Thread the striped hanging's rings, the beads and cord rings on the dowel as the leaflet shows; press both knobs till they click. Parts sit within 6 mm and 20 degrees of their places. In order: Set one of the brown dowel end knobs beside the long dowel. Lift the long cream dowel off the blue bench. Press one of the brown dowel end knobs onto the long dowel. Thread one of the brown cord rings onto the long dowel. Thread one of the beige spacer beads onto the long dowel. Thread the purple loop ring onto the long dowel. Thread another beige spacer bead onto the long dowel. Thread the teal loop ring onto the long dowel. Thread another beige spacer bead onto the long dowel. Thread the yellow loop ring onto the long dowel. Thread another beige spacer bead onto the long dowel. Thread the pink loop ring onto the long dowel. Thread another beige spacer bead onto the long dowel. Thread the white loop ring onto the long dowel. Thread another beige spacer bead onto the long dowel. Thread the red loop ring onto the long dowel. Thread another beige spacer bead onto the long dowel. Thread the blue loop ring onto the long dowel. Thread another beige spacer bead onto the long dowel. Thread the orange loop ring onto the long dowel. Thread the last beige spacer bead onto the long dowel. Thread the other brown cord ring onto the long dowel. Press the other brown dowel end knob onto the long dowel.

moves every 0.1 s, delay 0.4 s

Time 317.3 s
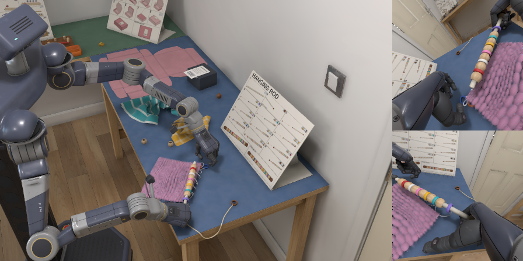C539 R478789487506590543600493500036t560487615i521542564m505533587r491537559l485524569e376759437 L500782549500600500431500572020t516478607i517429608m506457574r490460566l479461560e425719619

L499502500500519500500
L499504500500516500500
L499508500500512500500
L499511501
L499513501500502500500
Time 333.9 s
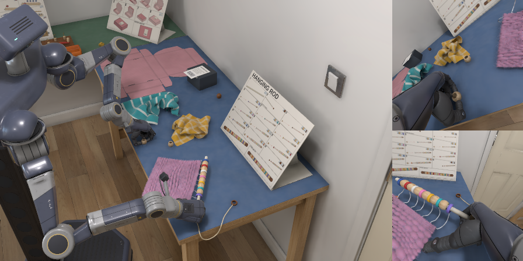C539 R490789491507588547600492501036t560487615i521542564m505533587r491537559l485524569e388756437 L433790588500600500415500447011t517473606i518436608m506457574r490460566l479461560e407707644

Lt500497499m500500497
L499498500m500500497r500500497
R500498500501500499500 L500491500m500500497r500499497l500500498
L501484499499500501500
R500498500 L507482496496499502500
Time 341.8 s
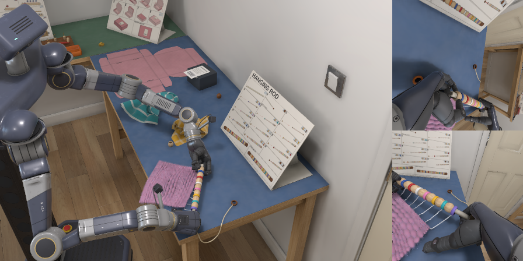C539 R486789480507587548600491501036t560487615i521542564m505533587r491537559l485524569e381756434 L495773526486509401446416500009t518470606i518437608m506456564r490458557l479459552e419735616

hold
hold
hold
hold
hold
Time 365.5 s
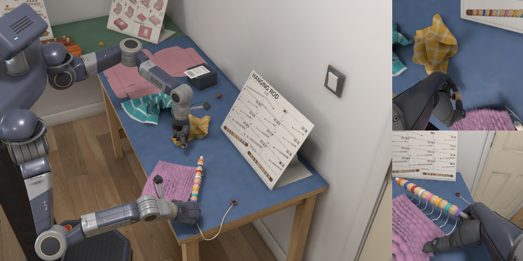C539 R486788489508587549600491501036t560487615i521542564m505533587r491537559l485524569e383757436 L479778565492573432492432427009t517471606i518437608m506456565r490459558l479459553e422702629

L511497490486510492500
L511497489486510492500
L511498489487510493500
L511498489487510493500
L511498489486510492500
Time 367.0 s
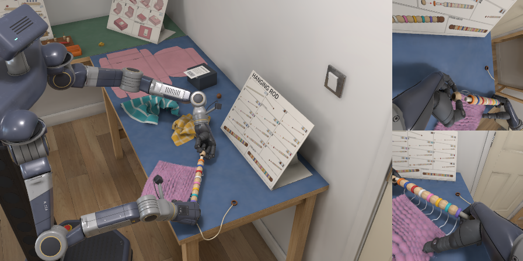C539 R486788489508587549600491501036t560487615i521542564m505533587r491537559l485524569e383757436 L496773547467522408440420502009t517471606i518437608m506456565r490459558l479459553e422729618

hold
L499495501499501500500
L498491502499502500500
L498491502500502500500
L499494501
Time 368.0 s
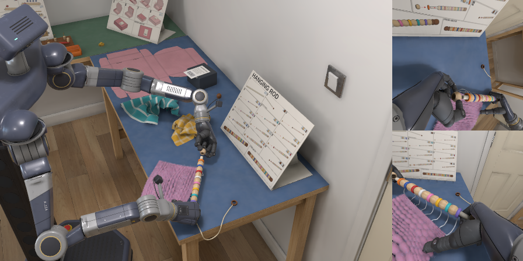C539 R486788489508587549600491501036t560487615i521542564m505533587r491537559l485524569e383757436 L496770548464522409440421505009t517471606i518437608m506456565r490459558l479459553e423727618

L498501499498499500500
L497502496496498500500
L496502494
L496501492e501499498
L497500490t501498499r500499499
L498499489
L497501490
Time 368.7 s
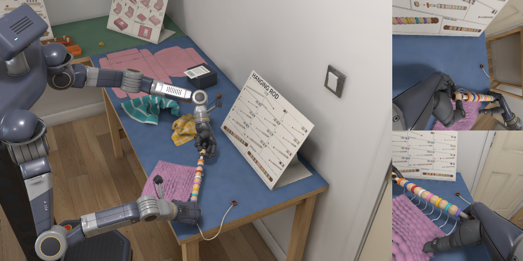C539 R486788489508587549600491501036t560487615i521542564m505533587r491537559l485524569e383757436 L496771546465518408439421507009t517471606i518437608m506456565r490459558l479459553e422729618

L497501491500499500500
L497500492498495500500
L497500493496491500500
L497500495495488500500
L497500494495489500500
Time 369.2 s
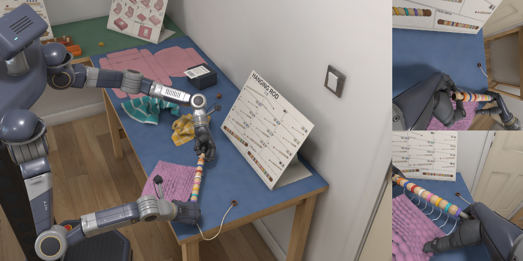C539 R486788489507587549600491501036t560487615i521542564m505533587r491537559l485524569e383757436 L495771541465518408439421507009t518471607i518437608m506456565r490458557l479459552e422729616

Rr499500500 L497500493497493499500
Ri500499499r499500499 L498500493
Rr499501499 L498500496500500500500t499497499i501505499
Rr499503498
hold
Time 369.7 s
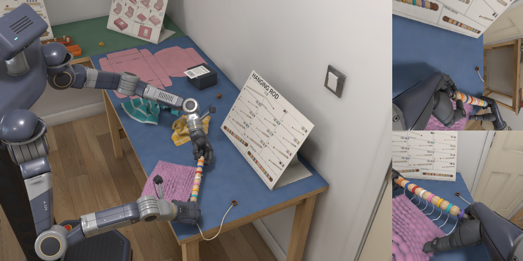C539 R486788489508587549600491501036t560487615i521542564m505533587r491537559l485524569e383757436 L495771537481512402439421502009t519470606i518438608m506456565r490458557l479459552e416735621

Ri499500499r499504498
hold
R498499503 L497499498
R497499504 L496499499 B501500499
R496499506 L494499501500500500500 B504500497
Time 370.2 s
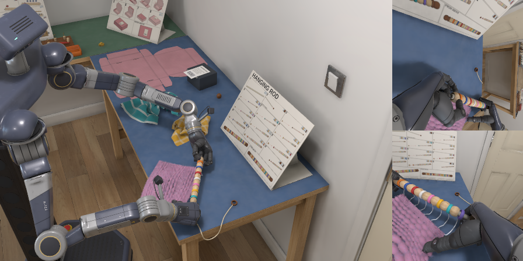C539 R486788489508586550600491501035t560487615i521541563m505533587r490537559l485524569e383757436 L495771536483511402438421502008t518470607i519439608m506455564r490458557l479459552e416735621

R495499507499498500500 L492500503 B506501495
R494500508499497500500 L490501504500499500500e494500509 B508501493
R492500510500497500500 L488500506500499500500 B509501492
R490499512500497500500 L486499507500499500500 B511500490
R489499512500497500500 L485499508500499500500 B513501489
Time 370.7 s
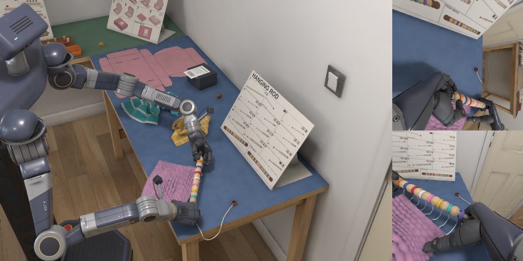C539 R486788489508587549600490500035t560487615i520541563m505533587r490537559l485524569e383758436 L494771536483511402438421502008t518470607i519439608m506455564r490458557l479459552e416736622

R488499512500497500500 L484500508500498500500 B514501488
R488499514500497500500 L483500510500498500500 B514501488
R487499515500496500500 L481500511500498500500 B515501487
R486499514499496500500 L481499510500498500500e485501515 B516501487
R487499514499496500500 L481500510500498500500e485500514 B516501486
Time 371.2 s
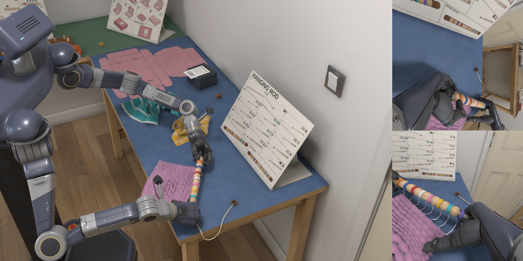C539 R486788489508586550600491500035t560487615i520541563m505533587r490537559l485524569e383759437 L494771536483512402438421502008t518470607i519439608m506455565r490458557l479459552e419737628

R488499514500496500500 L482500511 B516501486
R487499514500496500500 L482500510500499500500 B515501487
R487499514500497500500 L482500510500498500500 B514501488
R488499513500497500500e497501501 L483500509500498500500 B514501488
R489499512500497500500 L484500508500499500500 B513501489
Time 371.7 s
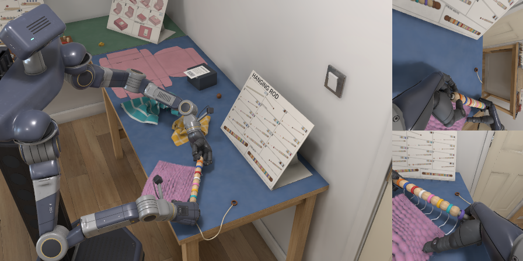C539 R486788489508587549600491501035t560487615i520541563m505533587r490537559l485524569e383761438 L495771536483512402438422501008t518470607i519439608m506455564r490458557l479459552e423738633

R491500510500497500500 L486501506500499500500 B511501490
R492500510500497500500 L488500506 B509501492
R492499509 L489499504500500500500 B508501493
R494499507500498500500 L492500503500500500500 B506501495
R496499506 L494500501e500497503 B504500497
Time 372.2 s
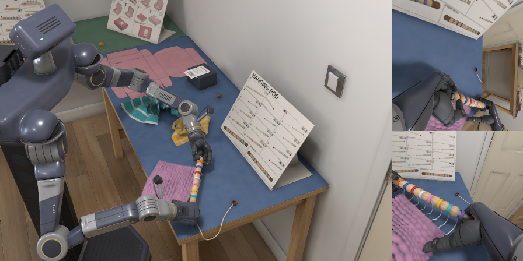C539 R486788489508587549600491500035t560487615i520541563m505533587r490537559l485524569e382762439 L495771536483511402438422502008t518470607i519439608m506455564r490458557l479459552e425739637

R497499504 Le502496502
hold
L497500498
hold
hold
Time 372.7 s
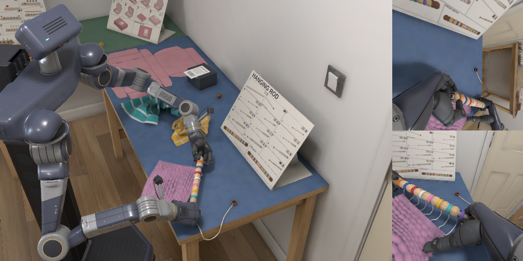C539 R486788489508587549600491500035t560487615i520541563m505533587r490537559l485524569e383763440 L495771536482511402438422502008t518470607i519439608m506456564r490458557l479459552e427739638

hold
hold
Lt500498499i500503499
Lt500499500i500501500
Lt500501500i500499500
Lt500503500i500498500
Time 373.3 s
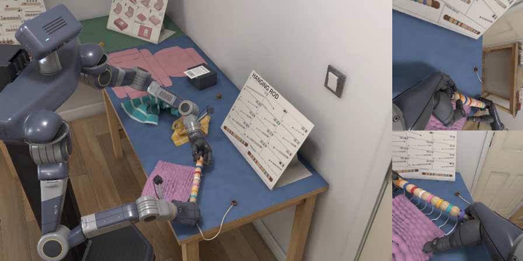C539 R486788489508587550600491500035t560487615i520541563m505533587r490537559l485524569e383763440 L494771536482511402438422502008t518470607i519439608m506456564r490458557l479459552e427739638

Lt500504501i500496500
Lt499505500i499493500m500500501r500500501l500500501
L499500499t498508499i498491500m500499504r500502503l500502503
Lt499505499i499494500m500500506r500503504l501503503
Lt499501499m500500507r500503504l501502503
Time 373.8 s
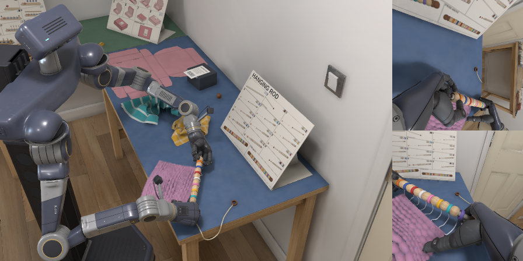C539 R486788489508586550600491501035t560487615i520541563m505533587r490537559l485524569e383763440 L494771536482511402438422502012t518473607i518437607m506456564r490458557l479459552e427739638

Lm500499507r500501503l501501502
R499500500499499500500 Lm500501509
Lm500501508r500500502l500500502
L500499504r500500502
R499499500 L502498513m499500503
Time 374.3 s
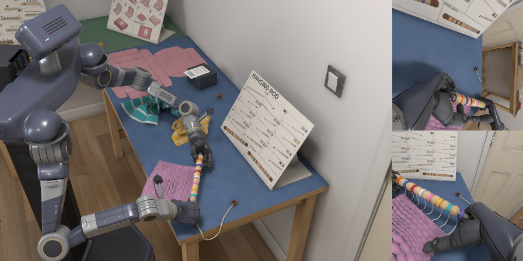C539 R486788490508586550600491501035t560487615i520542563m505533587r490537559l485524569e383763440 L494771536482511402438422503021t517478606i517429607m506455571r490461562l479462556e427739638

L504497519501500500500m499500501r500499501l500499501
L505496518502502498500m500499499r500499501
L505494512503505495500r500499501l500499501
L504492503505508492500m500500497
L504490496506511490500m500501496
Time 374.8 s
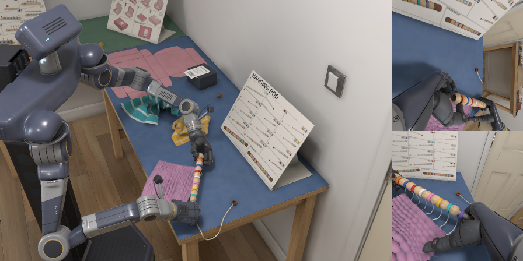C539 R486788490507587549600491501035t560487615i520542563m505533587r490537559l485524569e383763440 L495771540482512402438422502020t516478606i517429608m506456580r490461565l479462558e425739639

L505489493506512488500m500501496
L505490492506512488500e519488496
L505491491506512488500e519487495
L506494489506512488500
L507499487506512487500
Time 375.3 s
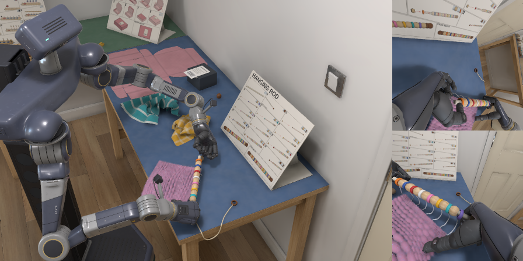C539 R486788490507587549600491502035t560487615i520542563m505533587r490537559l485524569e383763440 L498767542469524408427432506020t516478606i517429608m506456575r490460566l478461559e430735638

L508503486506511487500
L509504485507511488500
L509504484507512488500
L508505484506512488500
L508505484506511488500
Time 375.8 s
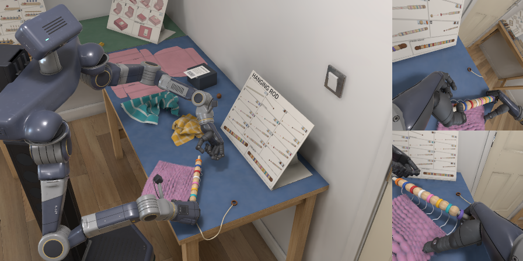C539 R486788490507587549600491502035t560487615i520542563m505533587r490537559l485524569e383763440 L501766537457543421416448517020t516478606i517429608m506456574r490460566l478461559e441730634

L508504484506511487500
L508505484506512487500e517492482
L508505484506512488500
L508505484507511488500
L508505484507511488500
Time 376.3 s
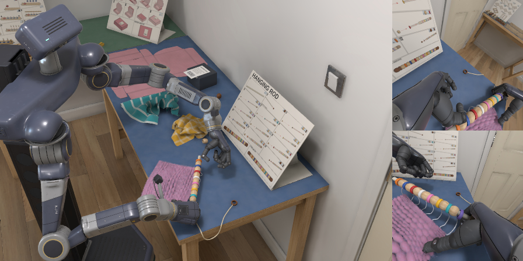C539 R486788490507587549600491502035t560487615i520542563m505533587r490537559l485524569e383763440 L507770528453563438412465531020t516478606i517429608m506456574r490460566l478461559e451727624

L508505484506512487500
L507505484506512487500
L507505484506512488500
L507505484506512488500
L507505485506511487500
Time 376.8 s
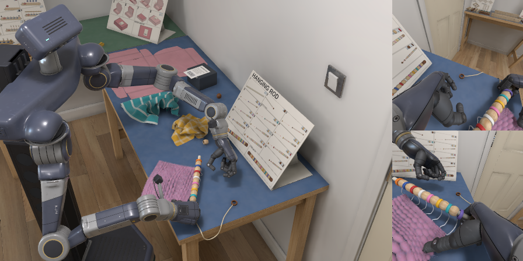C539 R486788489507587549600491502035t560487615i520542563m505533587r490537559l485524569e383763440 L512774520457580457414480548020t516478606i517429608m506456574r490460566l478461559e459724614

L507505485506511487500
L507505484507512488500e508492478
L507506484507512488500
L507506484506511488500
L506506485506511488500
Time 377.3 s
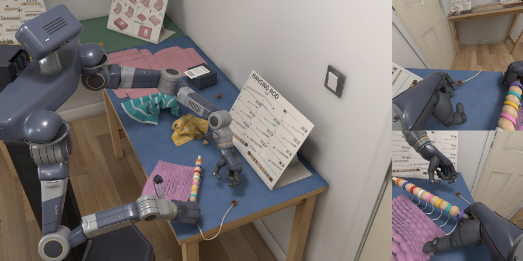C539 R486788489507587549600491502035t560487615i520542563m505533587r490537559l485524569e383763440 L517778513470592476424492565020t516478606i517429608m506456574r490460566l478461559e464722603

L506506486506512487500
L506505486506511488500
L505505488505510490500
L503503491503507492500
L501502495502504495500
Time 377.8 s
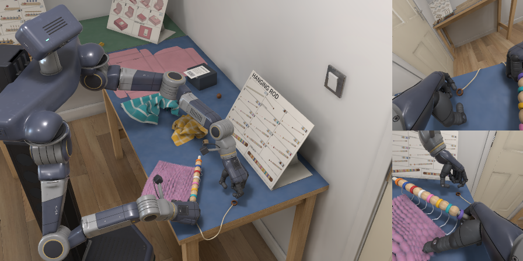C539 R486788489507587549600491502035t560487615i520542563m505533587r490537559l485524569e383763440 L522781505488599493440498580020t516478606i517429608m506456574r490460566l478461559e467719591

L500500498
hold
L499499501
hold
hold
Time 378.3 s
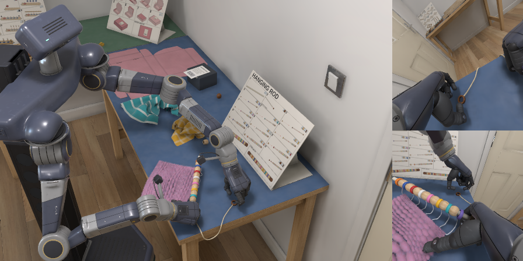C539 R486788489507587549600491502035t560487615i520542563m505533587r490537559l485524569e383763439 L525783500499600501449499586020t516478606i517429608m506456574r490460566l478461559e468719585

L501510502500500499500
L502519503
L501517502
L500509501e499503496
L500504501e499500498
L500500501e499500499
Le499501499
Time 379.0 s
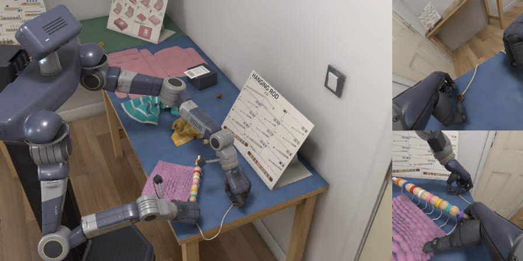C539 R486788489507587549600491502035t560487615i520542563m505533587r490537559l485524569e383763440 L526789501500600501449499586020t516478606i517429608m506456574r490460566l478461559e467722584

hold
Lt501496500i500504500
Lt501495500i500505500
hold
Li500505500
Li501505500
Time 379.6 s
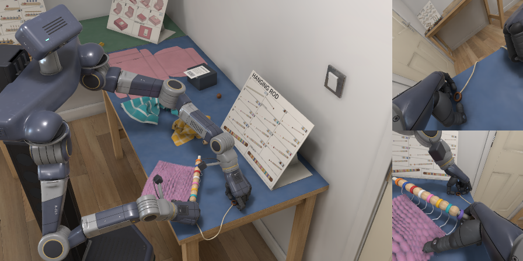C539 R486788489507587549600491502035t560487615i520542563m505533587r490537559l485524569e383763440 L526791501500600500449500586020t517477606i517429607m506456574r490460566l478461559e467722584

Lt500498500i501505500
Lt500497500i501505500
Lt500500499i500501499
Lt500498498i500503498m500500497r500500498l501500498
Lr500500497
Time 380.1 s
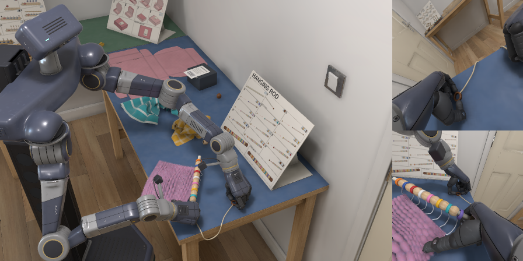C539 R486788489507587549600491502035t560487615i520542563m505533587r490537559l485524569e383763440 L526791501500600500449500586011t517473606i518436608m506457574r490460566l478461559e467722584

Lt500496499i500504499m500500497l501500497
Lm500500497r500500497
Lm500500497r500500497l500500498
Lm500500497l500500498
Lm500500497r500500497l500500498
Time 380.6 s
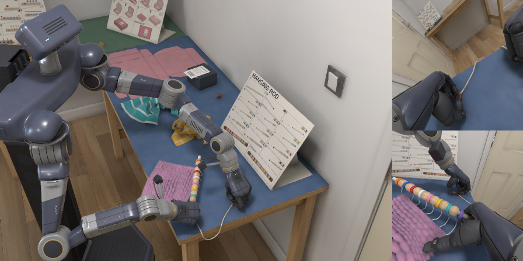C539 R486788489507587549600491502035t560487615i520542563m505533587r490537559l485524569e383763440 L526790501500600500449500586010t517472606i518437607m506456572r490460564l479461558e467722584

Lt500499499i500504498
Li500501500m500500501r500499500l500500501
Lt500501500i500499500r500500502
Lt500503500i500498500
Lt500504501i500497500
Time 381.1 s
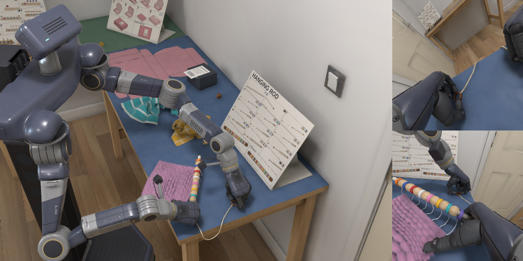C539 R486788489507587549600491502035t560487615i520542563m505533587r490537559l485524569e383763440 L526790501500600500449500586009t517471606i518437608m506456567r490460560l479461554e467722584

Lt499505500i499496500
Lt499504500i499493500m500500503r500500502l500500502
Li499493500m500500504
Li499494499m500500504r500500502
Lm500500503r500500502l500500502
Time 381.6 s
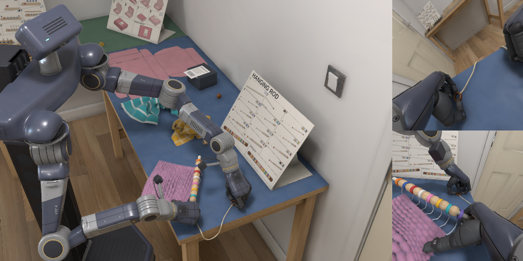C539 R486788489507587549600491502035t560487615i520542563m505533587r490537559l485524569e383763440 L526791501500600501449500586015t517475607i517434608m506456568r490460561l478461556e467722584

Li500500499r500500502
Li500502500
L499497501r500500502l501500501
L498488503
L497480506499501499500
L495481515
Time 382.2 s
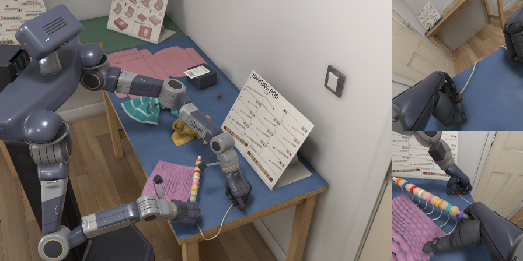C539 R486788489507587549600491502035t560487615i520542563m505533587r490537559l485524569e383763440 L526791501500600500449500586021t516477606i517427607m506457574r490460565l478461559e467722584

L492486525500501500500e500493528
L489492537500502501500e496496537
L487497545500503501500e491501543
L485500549500503500500e486505545
L484501550500503500500e482507544
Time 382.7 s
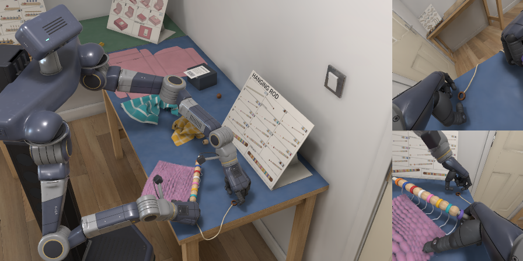C539 R486788489507587549600491502035t560487615i520542563m505533587r490537559l485524569e383763440 L525784505501600500450501586020t516477606i517428607m506457574r490460566l479461560e467719593

L485500549500503501500e480505541
L486500549500503501500e478504538
L486500549e475505536
L485500549500503500500e473505534
L485500549500503500500e472504531
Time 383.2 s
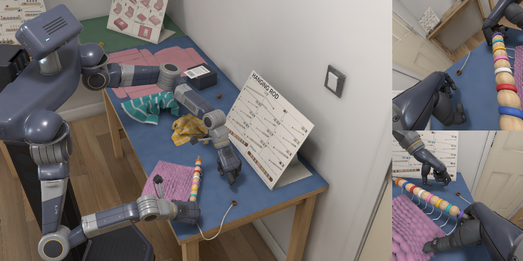C539 R486788490507587549600491502035t560487615i520542563m505533587r490537559l485524569e383763440 L517783530501600500454501589020t516477606i517428607m506457574r490460566l479461560e458721617

L485500549501503501500e471504528
L486500549501503501500e470504525
L486500548500503501500e470503522
L486500546500502500500e471503519
L487500542500502500500e475502515
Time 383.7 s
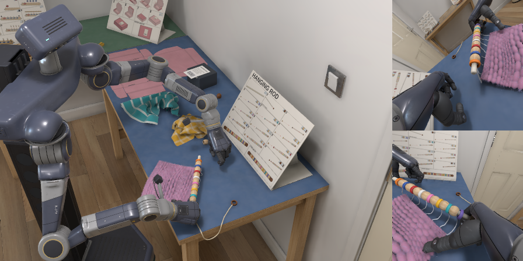C539 R486788490507587549600491502035t560487615i520542563m505533587r490537559l485524569e383763440 L509783557501600499458501591020t516477606i517428607m506457574r490460566l479461560e442723636

L490499532
L494499521500501501500
L497500509
L499500502501501500500
hold
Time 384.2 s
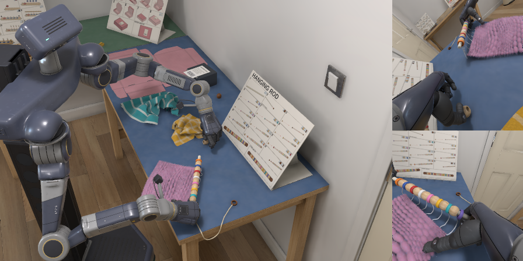C539 R486788490507587549600491502035t560487615i520542563m505533587r490537559l485524569e383763440 L502783581501600499463501593020t516477606i517428607m506457574r490460566l479461560e427725646

hold
hold
L499499500
L499501500
L499509500500499500500
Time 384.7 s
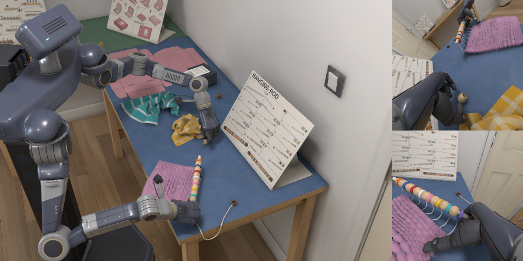C539 R486788490507587549600491502035t560487615i520542563m505533587r490537559l485524569e383763440 L501783585501600500464501593020t516477606i517428607m506457574r490460566l479461560e426725646

L499517499
L499516499
L499510500
hold
L499500500
hold
